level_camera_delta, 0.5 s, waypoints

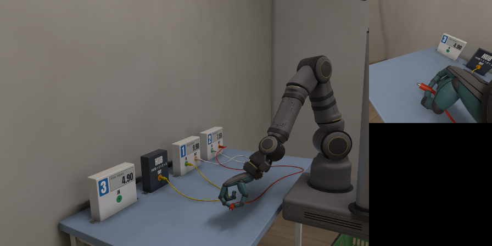R 121 416 820, -16 90 -41, -93 1 37, 3, tips 15 28 90, 16 48 92, 5 38 53. Base. Camera 489, -1 18 98, 100 5 0

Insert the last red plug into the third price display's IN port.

R499501499500500500498t501504498i501495498m500499500 B501636501
